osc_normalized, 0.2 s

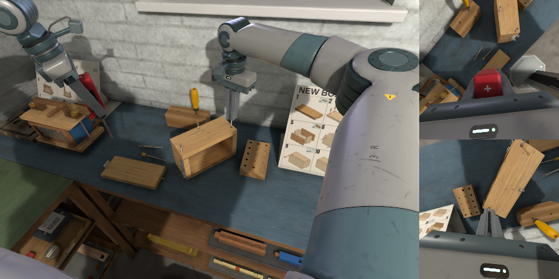R 686 -54 191, 0 0 -100, 39 92 0, 6. L 499 297 295, 18 -16 -97, -64 -77 1, 42. Base. Camera 131 -166 636, 67 24 -70, 30 -95 -4

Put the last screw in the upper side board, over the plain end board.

[0.004, 0.000, -0.038, 0.000, 0.000, 0.000, 1.00, 0.000, 0.000, 0.000, 0.000, 0.000, 0.000, 0.49, 0.000, 0.000, 0.000]
